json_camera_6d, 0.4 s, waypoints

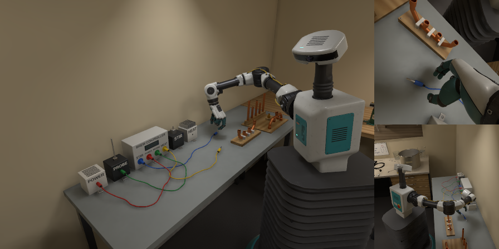R 179 1 1418, -22 78 59, 73 53 -43, 47, tips 15 16 124, 24 78 125, 6 78 125, -10 40 66, -21 39 59. Base. Camera 661, -4 -92 -40
{"arm": {"position": [0.179, 0.001, 1.418], "rotation": [0.644, -0.336, 0.688, 0.732, 0.531, -0.426], "gripper": 0.047, "thumb": [0.015, 0.016, 0.124], "index": [0.024, 0.078, 0.125], "middle": [0.006, 0.078, 0.125], "ring": [-0.010, 0.040, 0.066], "little": [-0.021, 0.039, 0.059]}, "base": [0.000, 0.000, 0.000]}

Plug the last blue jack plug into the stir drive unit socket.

{"arm": {"position": [0.178, 0.009, 1.426], "rotation": [0.642, -0.346, 0.684, 0.750, 0.465, -0.469], "gripper": 0.038, "thumb": [0.015, 0.021, 0.124], "index": [0.024, 0.073, 0.125], "middle": [0.006, 0.073, 0.125], "ring": [-0.010, 0.040, 0.066], "little": [-0.021, 0.039, 0.059]}, "base": [0.000, 0.000, 0.000]}
